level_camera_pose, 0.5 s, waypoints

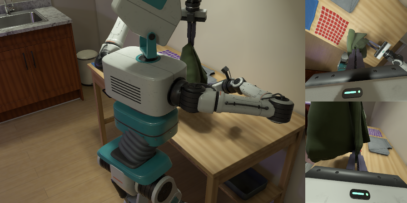R 247 791 1421, -52 41 75, 83 0 57, 8. L 175 564 1444, 0 100 0, 95 0 -30, 4. Base. Camera 1771, -1 53 85, 100 2 0
R562698605448541575583500557008 L544641611500600500595500470004 B500500500

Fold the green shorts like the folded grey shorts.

R565695601450547573583500556005 L544641611500600500594500466000
